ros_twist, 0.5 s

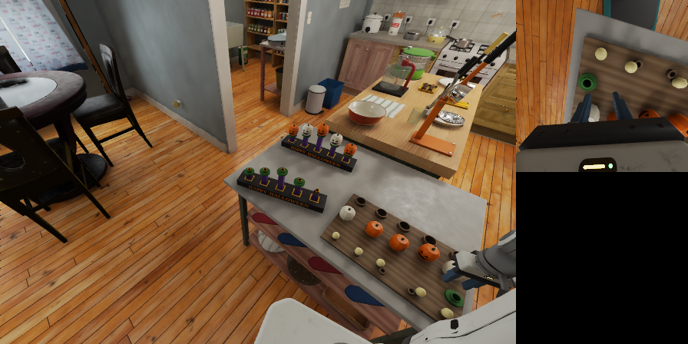R 442 -247 92, 0 1 -100, -7 100 1, 39. Base. Camera -4 188 745, 63 33 -71, 46 -89 0

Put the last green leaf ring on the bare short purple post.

twist: {linear: {x: -0.017, y: -0.059, z: -0.069}, angular: {x: 0.00, y: 0.00, z: 0.00}}
gripper: {position: 0.039}
cmd_vel: {linear: {x: 0.000, y: 0.000}, angular: {z: 0.000}}
